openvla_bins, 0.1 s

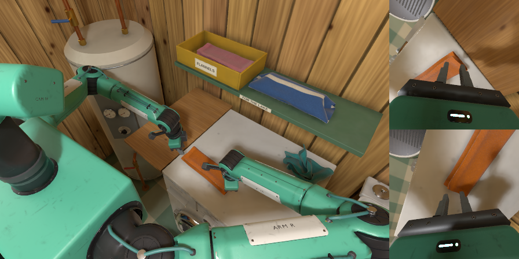R 138 216 896, 7 51 86, 2 -86 51, 28. L -59 89 1015, 20 60 77, 2 -79 61, 28. Base. Camera 899, -3 -66 -75

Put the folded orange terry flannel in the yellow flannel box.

130 127 130 129 118 119 75 129 126 129 122 119 119 74 128 128 128
